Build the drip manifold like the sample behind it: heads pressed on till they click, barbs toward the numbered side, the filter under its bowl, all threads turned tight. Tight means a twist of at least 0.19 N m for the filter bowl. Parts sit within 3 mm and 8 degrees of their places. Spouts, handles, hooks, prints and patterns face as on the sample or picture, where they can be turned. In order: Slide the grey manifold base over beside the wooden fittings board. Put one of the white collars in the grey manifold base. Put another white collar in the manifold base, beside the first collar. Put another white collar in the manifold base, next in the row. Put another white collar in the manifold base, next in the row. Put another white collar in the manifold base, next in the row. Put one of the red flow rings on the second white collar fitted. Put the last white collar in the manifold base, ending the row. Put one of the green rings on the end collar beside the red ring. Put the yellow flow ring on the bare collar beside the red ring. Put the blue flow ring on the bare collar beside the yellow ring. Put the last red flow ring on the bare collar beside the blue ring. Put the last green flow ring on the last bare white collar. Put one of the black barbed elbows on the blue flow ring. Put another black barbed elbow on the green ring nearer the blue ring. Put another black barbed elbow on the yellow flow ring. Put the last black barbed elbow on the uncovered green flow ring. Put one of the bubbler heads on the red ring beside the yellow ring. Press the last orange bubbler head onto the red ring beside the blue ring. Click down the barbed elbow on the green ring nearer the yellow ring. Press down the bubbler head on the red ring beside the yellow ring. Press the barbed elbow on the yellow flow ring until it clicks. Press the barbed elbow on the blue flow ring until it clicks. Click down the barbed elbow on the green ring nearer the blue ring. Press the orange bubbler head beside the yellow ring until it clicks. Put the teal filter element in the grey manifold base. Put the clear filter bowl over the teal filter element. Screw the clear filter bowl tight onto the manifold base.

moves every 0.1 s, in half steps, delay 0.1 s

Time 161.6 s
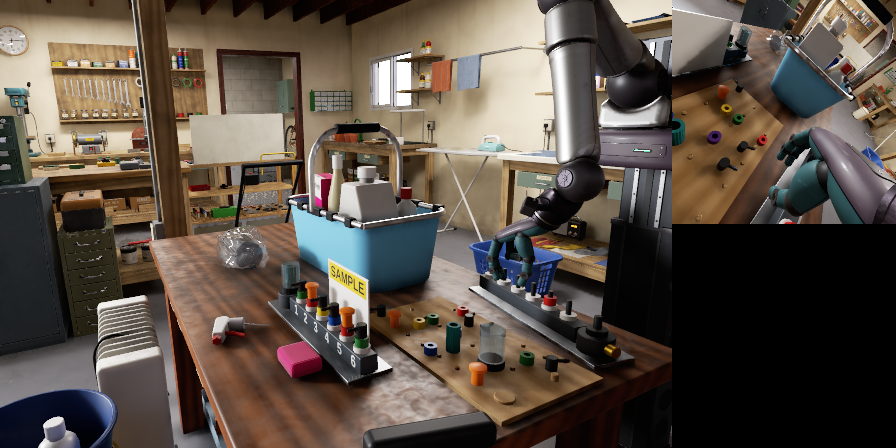C513 R587579468500600500444500583036t515521624i524572625m506572626r490540566l478539559e608445475

R482498371500524500500
R482500381500522500500
R485500392498520499500
R488508412497516501500
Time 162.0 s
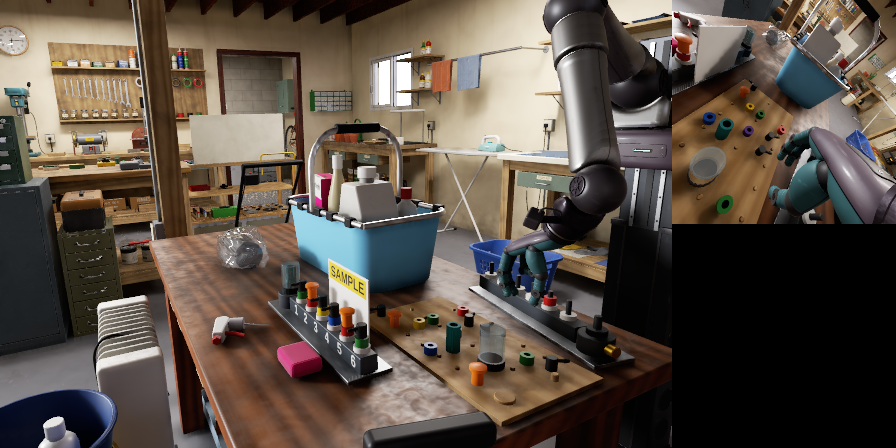C513 R584579442500600501458499591036t515521624i524572625m506572626r490540566l478539559e608454468

R490518430497512501500
R493534454499508502500
R495546472
R498556489500502500500
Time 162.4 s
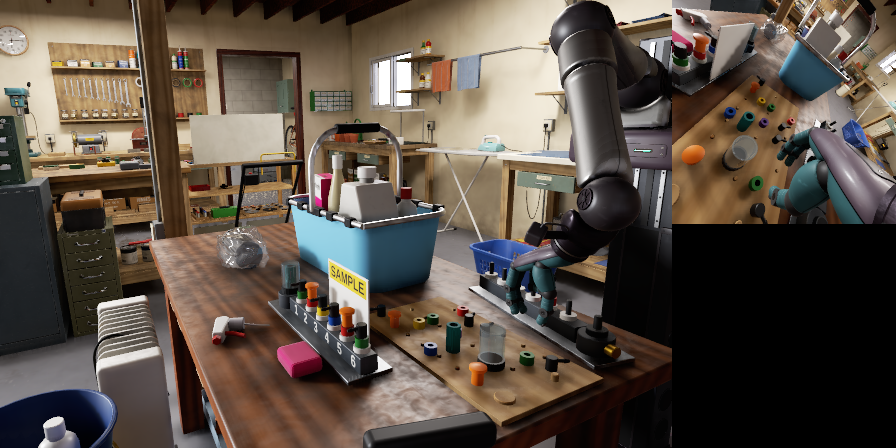C513 R582582431500600500464500593036t515521624i524572625m506572626r490540566l478539559e610464463

R499556497
R499548502
R501538503
R501524503
